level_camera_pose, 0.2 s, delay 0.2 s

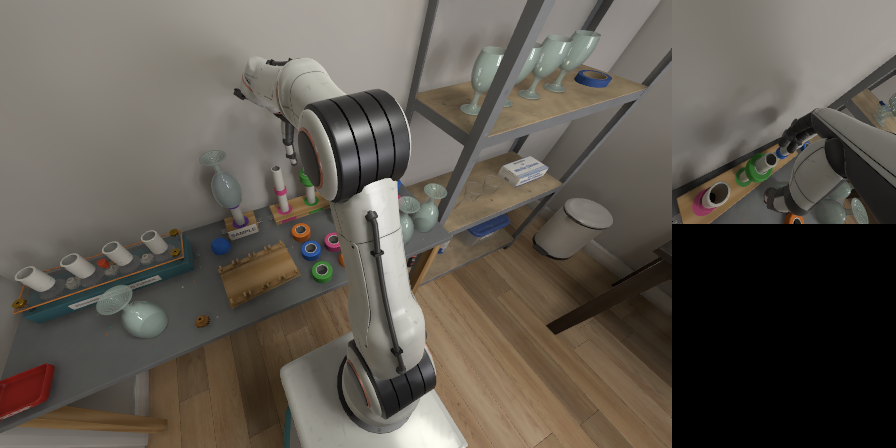R -105 494 725, 0 100 -2, 55 1 83, 78, tips 21 17 177, 34 116 178, 9 116 178, -14 57 89, -31 56 81. Base. Camera 763, 0 76 65, 100 0 0
R474623431500600498555501583078t500500500i500500500m500500500r500500500l500500500 B500500500

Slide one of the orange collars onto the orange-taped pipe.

R470632411500600498551502586079r500500504l501499503
